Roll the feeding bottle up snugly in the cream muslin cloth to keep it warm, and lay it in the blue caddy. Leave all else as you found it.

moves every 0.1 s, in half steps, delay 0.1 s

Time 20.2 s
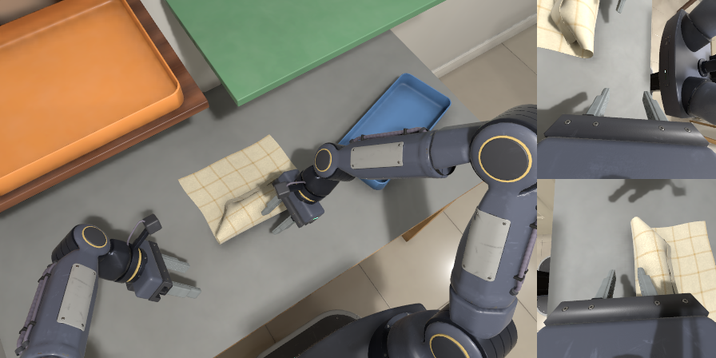C566 R498716327446581477450491586039e577612315 L459705291563578494545458421059e437619229

R474486547
R474490547
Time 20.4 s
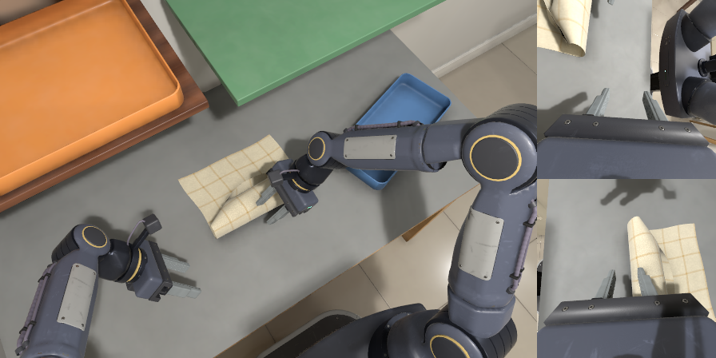C566 R494714332446581477450492586039e575612315 L459705291563578494545458421059e437619229

R471494548
R471498551
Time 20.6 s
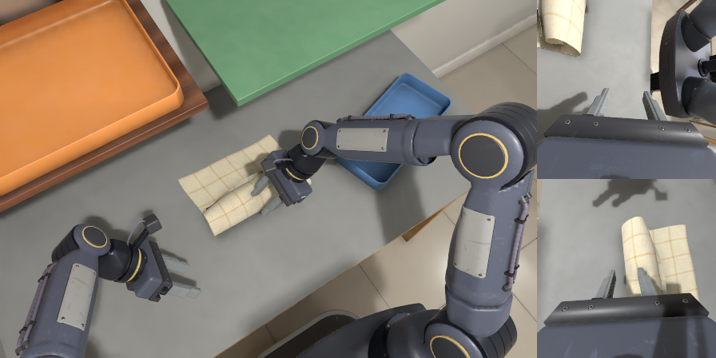C566 R491713337446581477450492586039e573614317 L459705291563578494545458421059e437619229

R472502549e480528527
R475510548e478534529
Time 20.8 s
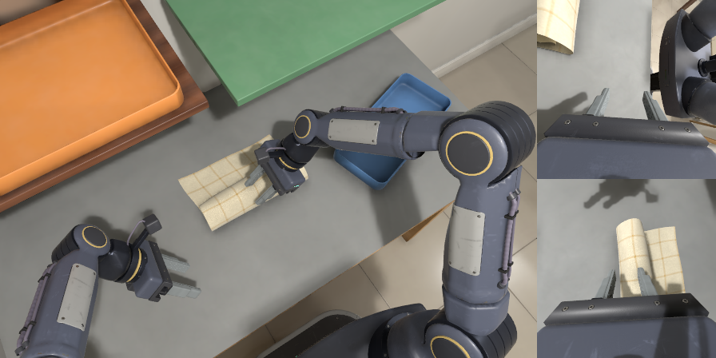C566 R488713343446581477450491586039e570616319 L459705291563578494545458421059e437619229

R477516545e473534526
R479508543e472528520 L501498498
